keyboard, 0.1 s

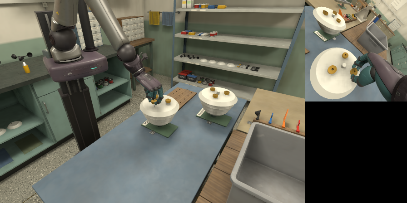R -6 395 669, 1 100 1, 88 0 -48, 19, tips 15 29 124, 24 64 125, 6 62 126, -10 43 56, -22 42 51. Base. Camera 577, -1 51 86, 100 3 0

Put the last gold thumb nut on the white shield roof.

> w1 x15
